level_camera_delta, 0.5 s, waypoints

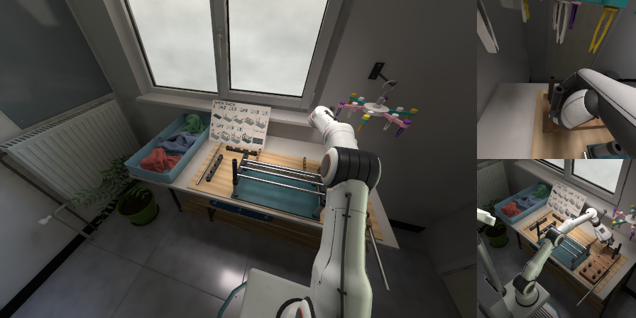R 558 571 672, 28 89 35, 77 0 -63, 13, tips 21 49 176, 34 83 178, 9 83 178, -14 59 80, -31 59 73. Base. Camera 731, 0 68 73, 100 0 0

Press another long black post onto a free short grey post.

R394459480501499500487t503525491i497486495m500487494r499501499l500501499 B500500500
